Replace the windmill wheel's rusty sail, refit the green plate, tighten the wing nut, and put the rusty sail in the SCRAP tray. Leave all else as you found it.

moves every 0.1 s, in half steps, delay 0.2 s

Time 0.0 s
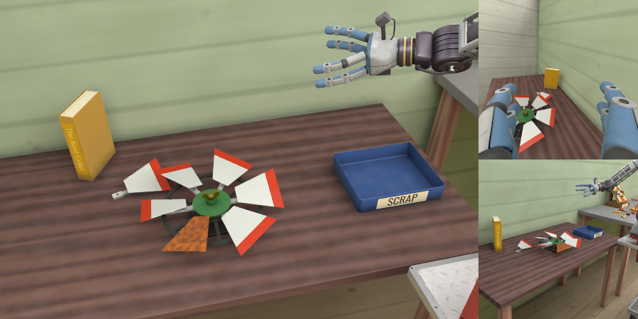C539 R543616481406518530527484595126t518426647i518574647m482574647r482426647e639546398

hold
B500504500
B500515500
B500529500
B500542500
B500552500
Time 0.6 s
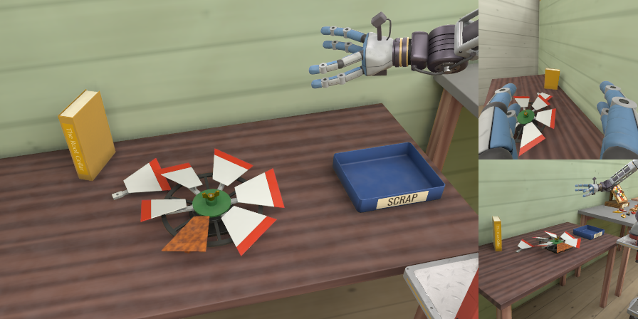C539 R537616480406518530527484595126t518426647i518574647m482574647r482426647e633546397

B500558500
B500560500
B500558500
B500552500
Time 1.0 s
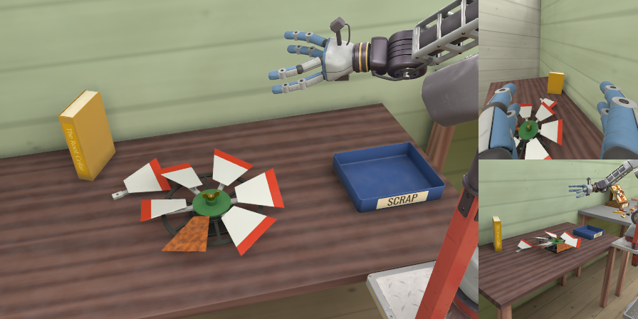C539 R513616475406518530528484595126t518426647i518574647m482574647r482426647e610546392

B500542500
B500530500
B500515500
hold
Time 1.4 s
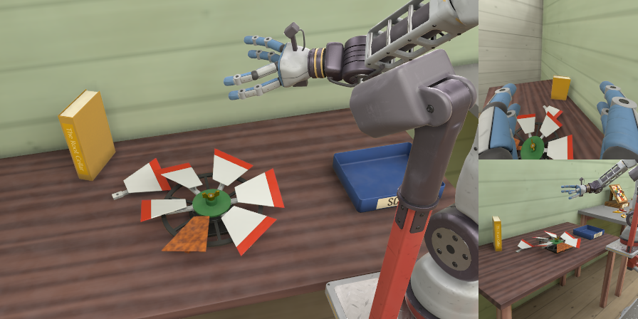C539 R494616471406518530528484595126t518426647i518574647m482574647r482426647e591546388

hold
hold
hold
hold
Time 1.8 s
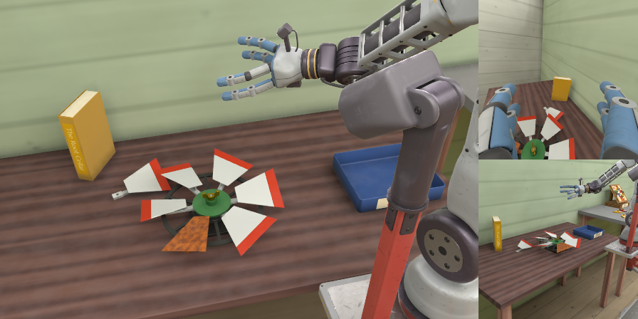C539 R493616471406518530528484595126t518426647i518574647m482574647r482426647e590546387

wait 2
R497502498497498500500
R495504494494498498500
R491508491491496499500
R491510489488496499500
R488514486485494497500
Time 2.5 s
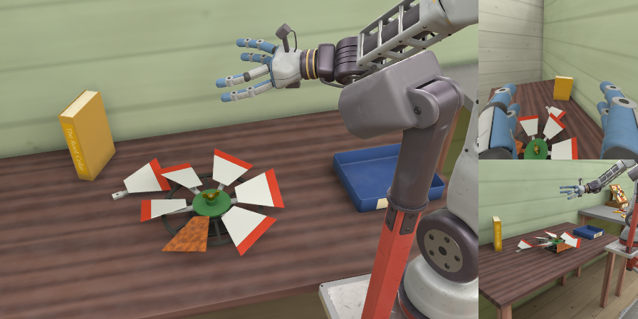C539 R492617469406519528526488596126t518426647i518574647m482574647r482426647e590546388

R485514482483492496500
R483518483479494495500
R483520479477494494500
R483522476476492493500
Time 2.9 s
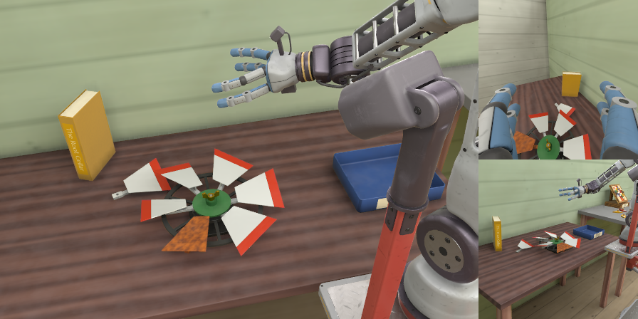C539 R489621466405525521521500598126t518426647i518574647m482574647r482426647e588547390

R483526476472492490500
R483528476472494488500
R484530474470494487500
R484532474467496484500
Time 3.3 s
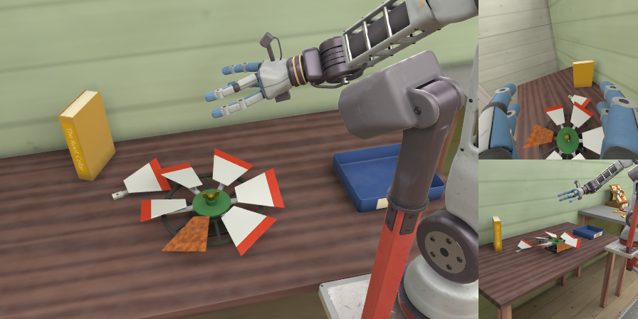C539 R485627460407535510517518597126t518426647i518574647m482574647r482426647e587547392

R485534472467498481500
R487534474468498480500
R490536476469500478500
R492538477470504477500
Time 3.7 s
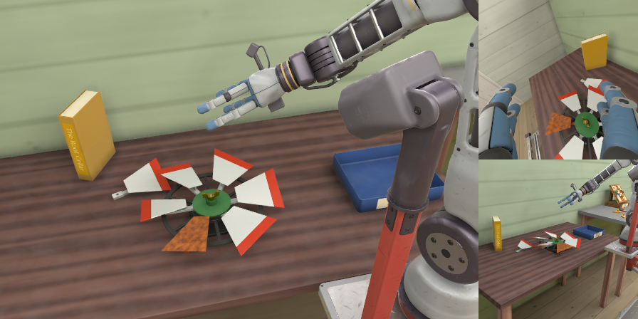C539 R482634454412548497519539590126t518426647i518574647m482574647r482426647e584547395

R495536479471506475500
R495538482471508472500
R498538486474512472500
R498538489475514473500
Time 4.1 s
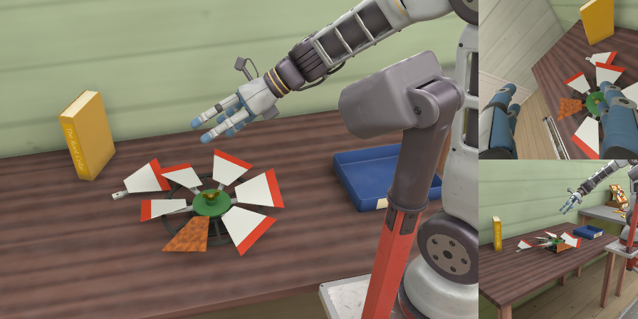C539 R481643449423563488531553579126t518426647i518574647m482574647r482426647e580548398

R499536492476516471500
R498534496479518471500
R500530500483520471500
R500532503488522472500
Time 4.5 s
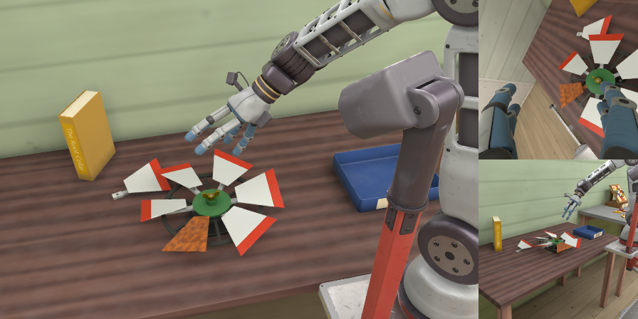C539 R481651447436576485552557564126t518426647i518574647m482574647r482426647e575549401

R499528504490522473500
R497526508493524475500
R498524510494526477500
R496520512497526480500
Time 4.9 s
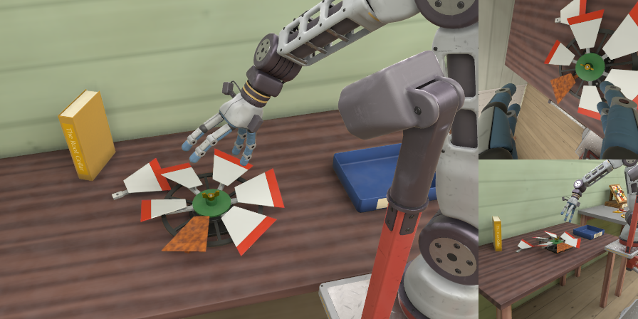C539 R482658448451586488572548549126t518426647i518574647m482574647r482426647e571551403

R494518515498526482500
R491514516501526484500
R491512516502524487500
R491510516502524490500
